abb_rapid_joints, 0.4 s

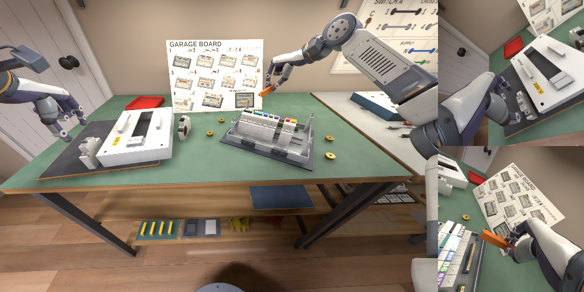R joints 103 44 -77 69 105 -64 -17, 693 -224 142, 18 16 -97, 71 66 24, 6, tips 15 37 124, 25 56 126, 7 59 125, -10 43 56, -22 42 51. L joints 130 77 -95 119 86 -91 48, 459 355 123, 0 0 -100, -99 -14 0, 37, tips 15 -11 124, 15 -82 125, 6 -44 74, -10 -40 66, -21 -39 59. Torso joints 467. Base. Head -2 41. Camera 134 -3 336, 75 -3 -66, -4 -100 0
T_ROB_R: MoveAbsJ [102.6,43.9,-77.0,68.8,105.1,-64.3,-17.2], vmax, fine, tool0;
T_ROB_R: g_MoveTo 5.9;
T_ROB_R: Set_thumb [14.8,36.5,124.0];
T_ROB_R: Set_index [24.8,56.3,125.9];
T_ROB_R: Set_middle [6.6,58.5,124.8];
T_ROB_R: Set_ring [-9.8,42.8,55.7];
T_ROB_R: Set_little [-22.0,41.9,50.6];
T_ROB_L: MoveAbsJ [129.5,77.4,-94.6,119.0,85.9,-91.1,48.0], vmax, fine, tool0;
T_ROB_L: g_MoveTo 36.7;
T_ROB_L: Set_thumb [14.9,-11.4,123.9];
T_ROB_L: Set_index [14.9,-82.3,125.4];
T_ROB_L: Set_middle [6.0,-43.8,73.8];
T_ROB_L: Set_ring [-9.7,-39.9,66.0];
T_ROB_L: Set_little [-21.0,-38.9,59.4];
Set_torso [466.7];
Set_base [0.0,0.0,0.0];
Set_head [-2.1,41.2];

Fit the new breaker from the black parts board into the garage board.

T_ROB_R: g_MoveTo 0.0;
T_ROB_R: Set_thumb [18.4,54.3,118.1];
T_ROB_R: Set_index [22.5,47.1,122.3];
T_ROB_R: Set_middle [5.9,51.5,121.3];
T_ROB_R: Set_ring [-9.9,43.1,55.7];
T_ROB_R: Set_little [-21.3,41.1,51.2];
T_ROB_L: MoveAbsJ [125.3,80.4,-96.1,123.4,82.0,-87.0,49.9], vmax, fine, tool0;
T_ROB_L: g_MoveTo 37.1;
T_ROB_L: Set_index [14.8,-82.7,125.4];
T_ROB_L: Set_middle [6.1,-43.9,73.7];
T_ROB_L: Set_ring [-9.7,-39.7,65.8];
T_ROB_L: Set_little [-20.8,-38.9,59.5];
